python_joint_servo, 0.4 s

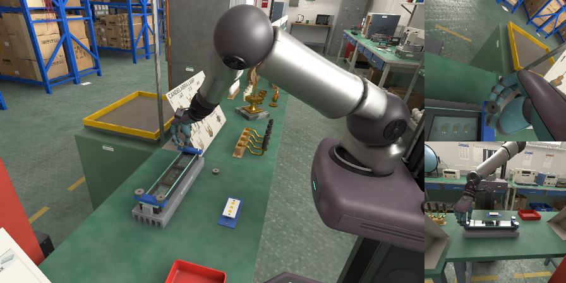R joints -26 64 -57 104 -69 -32 108, 586 -146 913, 0 0 -100, 92 -40 0, 22, tips 15 28 124, 24 66 125, 6 64 126, -10 40 66, -21 39 59. Torso joints 751. Base. Camera 258 587 1376, 24 -84 -49, -95 -30 4
arm.servo_j([-0.458, 1.110, -1.002, 1.809, -1.196, -0.566, 1.884])
arm.gripper.move(0.022)
arm.move_thumb(0.015, 0.028, 0.124)
arm.move_index(0.024, 0.066, 0.125)
arm.move_middle(0.006, 0.064, 0.126)
arm.move_ring(-0.010, 0.040, 0.066)
arm.move_little(-0.021, 0.039, 0.059)
torso.move(0.751)
base.move(0.000, 0.000, 0.000)

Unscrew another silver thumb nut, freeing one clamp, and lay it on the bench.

arm.servo_j([-0.327, 1.138, -1.010, 1.753, -1.176, -0.920, 1.424])
arm.gripper.move(0.020)
arm.move_thumb(0.015, 0.027, 0.124)
arm.move_index(0.024, 0.061, 0.125)
arm.move_middle(0.007, 0.064, 0.126)
arm.move_ring(-0.010, 0.040, 0.065)
